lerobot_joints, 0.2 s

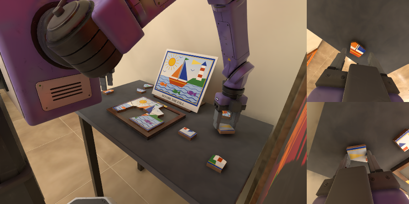R joints 132 15 -9 98 4 -37 130, 496 -376 833, 0 0 -100, -73 69 0, 53. L joints 133 50 25 126 -67 -61 17, 397 251 846, 0 0 -100, -84 -54 0, 69. Torso joints 730. Base. Camera -75 -531 1179, 66 60 -44, 68 -73 2
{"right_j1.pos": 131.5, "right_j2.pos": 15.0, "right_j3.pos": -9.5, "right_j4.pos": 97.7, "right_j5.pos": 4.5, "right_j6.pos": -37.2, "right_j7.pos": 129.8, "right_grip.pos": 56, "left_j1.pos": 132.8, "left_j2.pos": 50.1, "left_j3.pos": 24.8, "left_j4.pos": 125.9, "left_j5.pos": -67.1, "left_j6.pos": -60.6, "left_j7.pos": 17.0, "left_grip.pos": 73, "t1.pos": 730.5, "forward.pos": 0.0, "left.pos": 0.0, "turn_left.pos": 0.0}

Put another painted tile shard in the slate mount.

{"right_j1.pos": 136.4, "right_j2.pos": 13.9, "right_j3.pos": -7.5, "right_j4.pos": 102.0, "right_j5.pos": 1.0, "right_j6.pos": -38.3, "right_j7.pos": 123.7, "right_grip.pos": 48, "left_j1.pos": 132.9, "left_j2.pos": 50.2, "left_j3.pos": 24.7, "left_j4.pos": 126.0, "left_j5.pos": -67.1, "left_j6.pos": -60.5, "left_j7.pos": 16.9, "left_grip.pos": 73, "t1.pos": 730.5, "forward.pos": 0.2, "left.pos": 0.0, "turn_left.pos": 0.0}
